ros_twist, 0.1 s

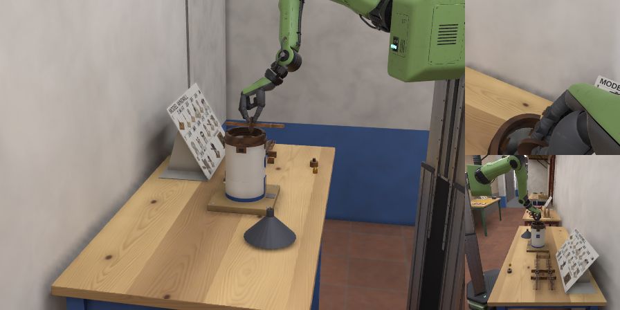R 449 -326 1087, 13 22 -97, 88 -48 1, 1, tips 15 37 124, 24 53 125, 6 53 124, -10 43 56. Base. Camera 978 1500 1643, -23 -91 -34, -97 25 0

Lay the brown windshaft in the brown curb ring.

twist: {linear: {x: 0.006, y: -0.001, z: -0.035}, angular: {x: -0.19, y: 0.02, z: 0.00}}
gripper: {position: 0.001}
thumb: {thumb_x: 0.000, thumb_y: 0.000, thumb_z: 0.000}
index: {index_x: 0.000, index_y: 0.000, index_z: 0.000}
middle: {middle_x: 0.000, middle_y: 0.000, middle_z: 0.000}
ring: {ring_x: 0.000, ring_y: 0.000, ring_z: 0.000}
cmd_vel: {linear: {x: 0.000, y: 0.000}, angular: {z: 0.00}}
